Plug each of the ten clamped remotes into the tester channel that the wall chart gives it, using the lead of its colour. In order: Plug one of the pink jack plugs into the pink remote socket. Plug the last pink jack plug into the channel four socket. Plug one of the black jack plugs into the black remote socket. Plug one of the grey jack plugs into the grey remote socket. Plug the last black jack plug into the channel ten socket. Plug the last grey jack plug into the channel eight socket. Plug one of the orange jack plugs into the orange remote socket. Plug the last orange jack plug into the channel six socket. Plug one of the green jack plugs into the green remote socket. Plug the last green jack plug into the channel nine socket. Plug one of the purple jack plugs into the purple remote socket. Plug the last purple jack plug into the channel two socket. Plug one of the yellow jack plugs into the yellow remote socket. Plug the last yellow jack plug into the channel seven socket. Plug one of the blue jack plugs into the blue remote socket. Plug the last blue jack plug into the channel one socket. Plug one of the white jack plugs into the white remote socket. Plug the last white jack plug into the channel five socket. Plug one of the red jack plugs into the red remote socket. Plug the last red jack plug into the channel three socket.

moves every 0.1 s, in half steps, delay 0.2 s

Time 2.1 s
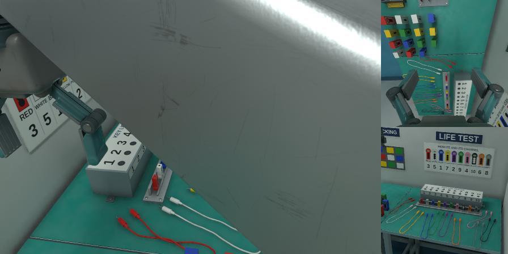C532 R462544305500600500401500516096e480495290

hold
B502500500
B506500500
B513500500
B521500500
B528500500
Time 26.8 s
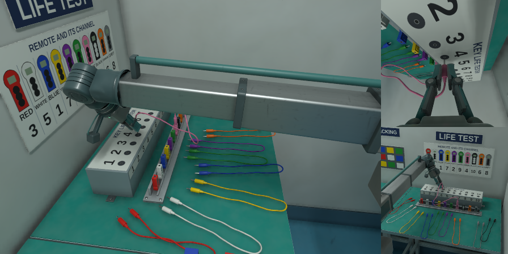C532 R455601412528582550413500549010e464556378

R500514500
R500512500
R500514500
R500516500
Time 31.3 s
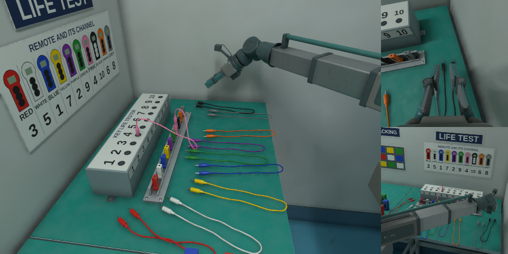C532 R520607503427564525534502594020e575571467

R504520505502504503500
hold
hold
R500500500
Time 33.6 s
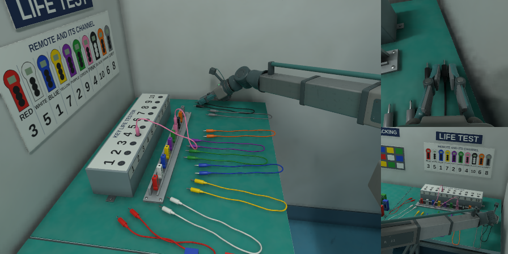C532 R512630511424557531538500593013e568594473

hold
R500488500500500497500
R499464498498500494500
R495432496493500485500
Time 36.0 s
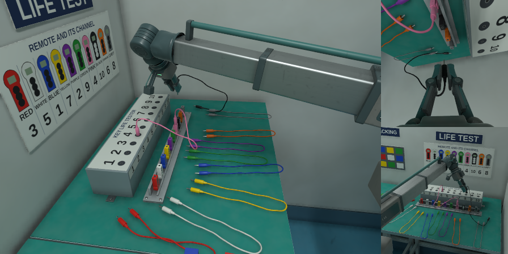C532 R485592456524581553409500542010e494548415

R499568496
R500546497
R500524500498498501500
hold
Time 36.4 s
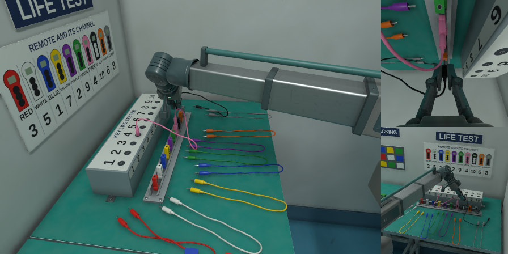C532 R485607454511581558401501517010e502562410

hold
R500500500
hold
hold
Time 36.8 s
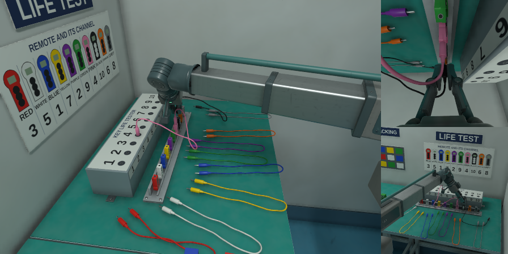C532 R485610454510581558401500516010e502565410

hold
R503504500
R503506500
R503510500
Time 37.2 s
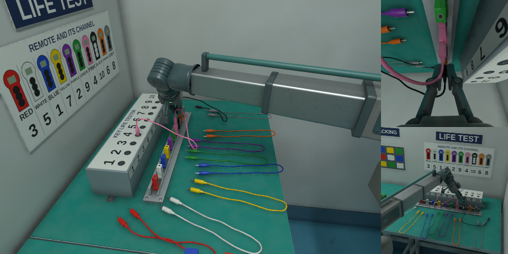C532 R485611454510581558401500516010e502565410

R500512500
R500514500
R500514500
R500514500
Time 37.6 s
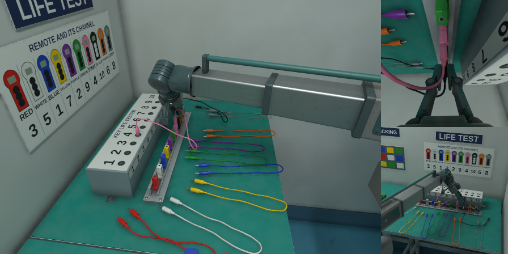C532 R486612454510581558401500516010e503566410

R501516502
R501518502
R501520502
R501520502
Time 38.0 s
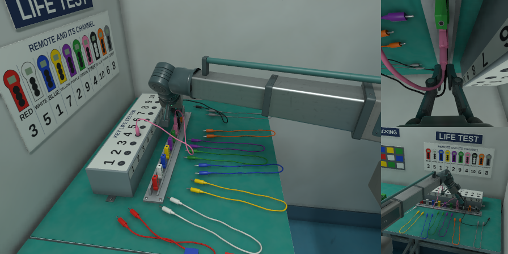C532 R486614454509581558401500516010e503568410

R501524502
R501526502
R501528502
R501528502
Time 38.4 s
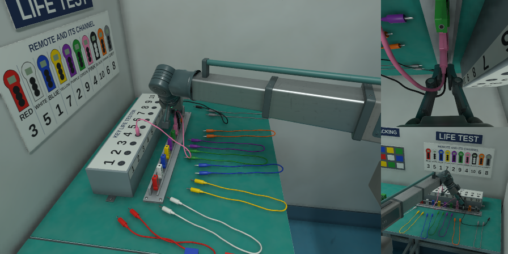C532 R486615454509580559401500516010e503569409

hold
hold
hold
hold
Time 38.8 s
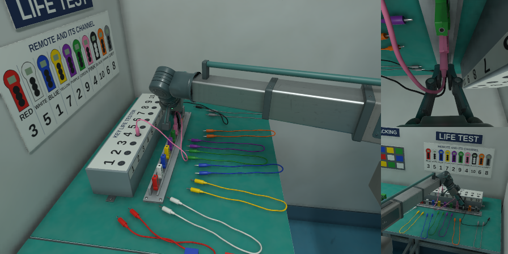C532 R486616454509580559401499516010e503570409

hold
hold
hold
hold
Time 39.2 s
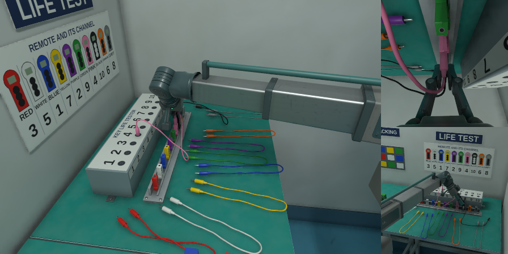C532 R486616454509580560401499516010e503570409

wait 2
R501518502
R501510502
R501502502496500498510
R501500502
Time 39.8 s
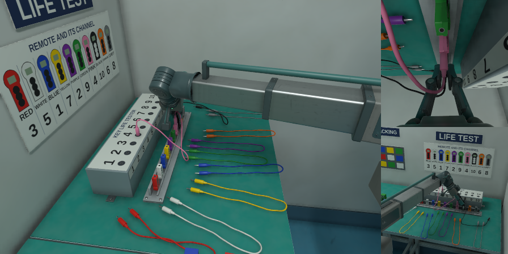C532 R486616454509580560401500516010e503570409

hold
hold
R499494498
R498476491
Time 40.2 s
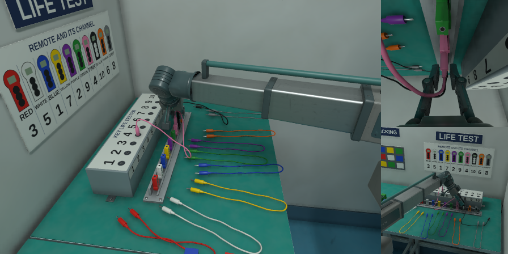C532 R486616454510581558401500516020e503570410

R498448484
R498410481
R503382488497504502500
R518372506484518505500
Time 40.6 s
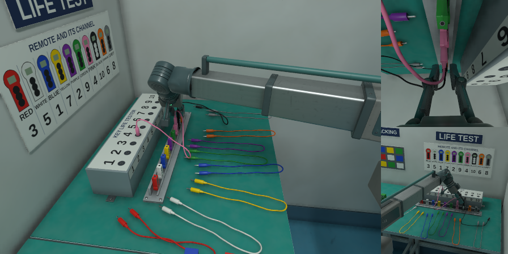C532 R486611453510581558401501516020e503567409

R536380530466536509500
R561416556451554515500
R580454574439568522500
R593482580436574532500
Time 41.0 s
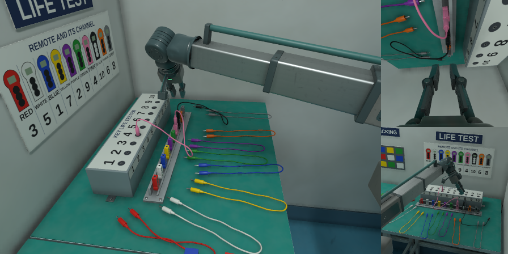C532 R489591454513587548404500527020e503548413

R594496579435578540500
R590502574441578548500
R590510570445578553500
R586520565454578558500
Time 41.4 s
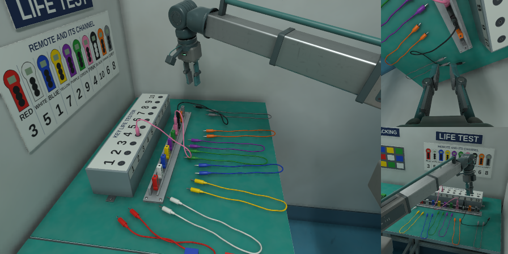C532 R503587467507599509423500564020e515535442

R584532559461576563500
R580544554469576567500
R580556551477576571500
R574572546485576572500
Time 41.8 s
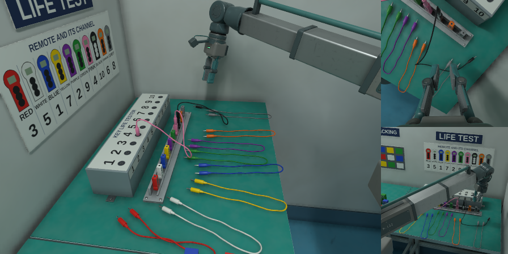C532 R518591477472595487458501591020e545539465

R569582540491574570500
R557586531498564562500
R548582526504552550500
R535568519505538536500
